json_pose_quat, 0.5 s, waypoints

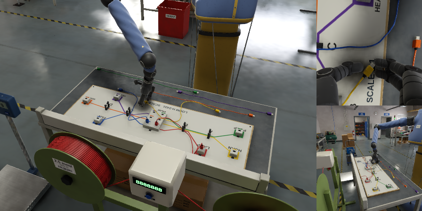R 587 -480 26, -11 -18 -98, -97 24 6, 27, tips 0 -26 158, 15 22 160, -15 26 160. Base. Camera 1975 -197 1184, -76 -10 -64, -13 99 0
{"arm": {"position": [0.587, -0.480, 0.026], "rotation": [0.098, 0.614, -0.783, 0.037], "gripper": 0.027, "thumb": [0.000, -0.026, 0.158], "index": [0.015, 0.022, 0.160], "middle": [-0.015, 0.026, 0.160]}, "base": [0.000, 0.000, 0.000]}

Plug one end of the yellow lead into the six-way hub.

{"arm": {"position": [0.588, -0.479, 0.035], "rotation": [0.112, 0.613, -0.781, 0.044], "index": [0.015, 0.023, 0.160], "middle": [-0.015, 0.024, 0.160]}}
